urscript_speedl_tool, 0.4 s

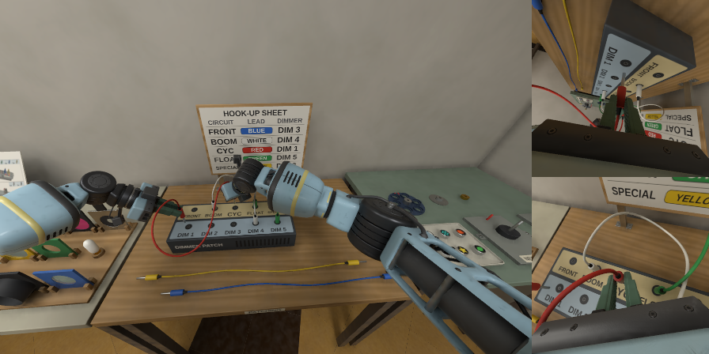R -115 442 480, -35 79 50, 82 1 57, 15. L -290 437 399, 74 64 21, -26 -1 96, 14. Base. Camera 599, 0 60 80, 100 0 0

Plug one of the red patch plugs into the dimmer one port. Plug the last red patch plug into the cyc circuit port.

speedl(in_tool([-0.011, -0.005, 0.031, 0.00, 0.00, 0.01]), a=5) # right
rq_move(255) # right
speedl(in_tool([0.016, 0.002, 0.022, 0.00, 0.00, 0.00]), a=5) # left
rq_move(255) # left
set_base([0.000, 0.000, 0.000])
